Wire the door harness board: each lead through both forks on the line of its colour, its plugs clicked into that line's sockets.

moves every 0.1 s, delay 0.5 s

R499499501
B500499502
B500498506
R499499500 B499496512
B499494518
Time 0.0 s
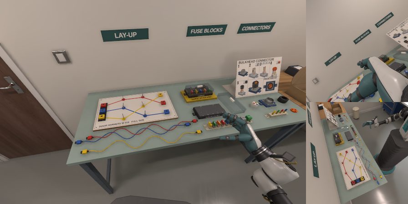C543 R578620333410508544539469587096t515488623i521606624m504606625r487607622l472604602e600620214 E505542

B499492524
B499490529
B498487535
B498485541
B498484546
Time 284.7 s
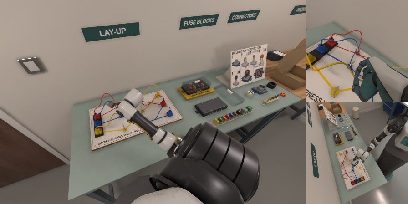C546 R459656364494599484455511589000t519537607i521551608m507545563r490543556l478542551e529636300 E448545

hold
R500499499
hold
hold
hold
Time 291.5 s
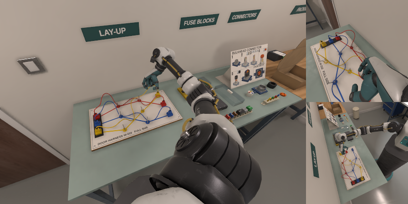C546 R497632397496584445420530552024t516520606i517574608m506544574r490540566l479539560e548594337 E448545

hold
hold
hold
hold
hold
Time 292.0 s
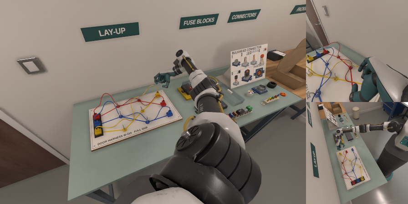C546 R510637412459579454426501567024t516520606i517574608m506544574r490540566l479539560e550588339 E448545

hold
R499497495
R499497494
hold
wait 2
R497497498t500501500i500499500
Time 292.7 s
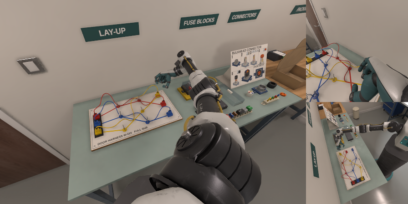C546 R510637412458579455426500568024t516520606i517574608m506544574r490540566l479539560e550588339 E448545

R487499500502500498500t500505500i500495500
R473502502504499495500
R455506504507498492500t501504500i501495500
R441507507510497490500i501496500
R433508508512496489500t500502500i500497500
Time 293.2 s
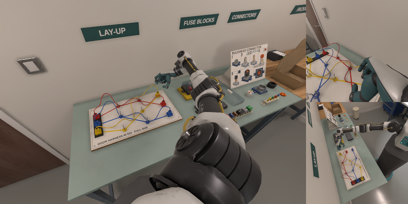C546 R510637411458579455426500568024t516520606i517574608m506544574r490540566l479539560e551588339 E448545

R431507509514495488500t500502500
R432507508515493488500t500499499i500498499
R434508507516493489500t500502499i501496499m500500498r500500498l500500498
R437512505516493490500t500500499i500499500m501500500r499500500l501500500
R446517504515493491500t500503499i500497499m500500499r500500499l500500499
